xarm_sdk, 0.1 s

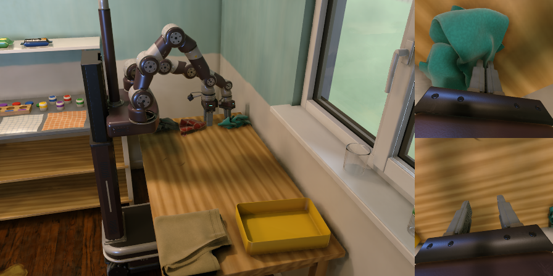R 386 -161 237, 0 1 -100, 1 100 1, 50. L 626 250 29, 7 -9 -99, -58 81 -11, 7. Base. Camera -46 -1781 1074, 22 84 -49, 97 -25 1
right.set_servo_cartesian([385.6, -160.6, 237.0, 179.5, 0.2, 179.7])
right.set_gripper_position(456)
left.set_servo_cartesian([626.1, 249.8, 28.8, -173.7, 0.1, -144.1])
left.set_gripper_position(60)
base.move(0.0, 0.0, 0.0)

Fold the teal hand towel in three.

right.set_servo_cartesian([385.9, -160.7, 236.8, 179.4, 0.2, 179.7])
left.set_servo_cartesian([625.5, 248.9, 35.4, -173.8, 0.1, -144.1])
left.set_gripper_position(68)
base.move(0.0, 0.1, 0.0)
